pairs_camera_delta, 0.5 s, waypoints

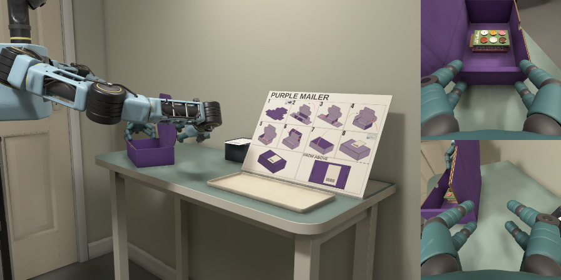R -73 -19 1317, -33 25 91, 93 -6 35, 46, tips 19 -31 131, 19 31 131, -19 31 131, -19 -31 131. L -281 1 1542, 30 69 -66, -93 7 -35, 80, tips 19 48 131, 19 -48 131, -19 -48 131, -19 48 131. Base. Camera 1126, 0 -98 -17

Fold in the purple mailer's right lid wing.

R: position x=-45 y=+1 z=-2 rotation rx=+0.0 ry=+0.0 rz=+0.1 grip=+1 thumb thumb_x=+0 thumb_y=+0 thumb_z=+0 index index_x=+0 index_y=+1 index_z=+0 middle middle_x=+0 middle_y=+1 middle_z=+0 ring ring_x=+0 ring_y=+0 ring_z=+0 | L: position x=+0 y=+6 z=+1 rotation rx=+0.4 ry=-0.3 rz=+0.6 grip=-1 thumb thumb_x=-2 thumb_y=-1 thumb_z=+0 index index_x=+0 index_y=+0 index_z=+0 middle middle_x=+0 middle_y=+0 middle_z=+0 ring ring_x=+0 ring_y=+0 ring_z=+0 | base forward=+0 left=+0 turn_left=+0.0
